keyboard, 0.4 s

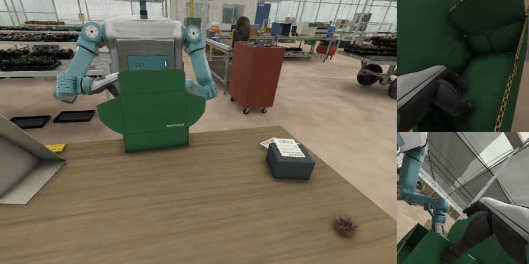R -239 267 748, 77 63 9, 62 -78 8, 96, tips 15 -12 123, 21 104 125, 4 107 125. L -118 450 753, -14 99 2, 26 2 96, 29, tips 16 -27 123, 21 -71 125, 4 -70 124. Base. Camera 1287, 2 49 87, 100 -3 0

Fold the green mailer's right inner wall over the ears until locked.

R> d47 f32 w14 i1 l4 L> z6
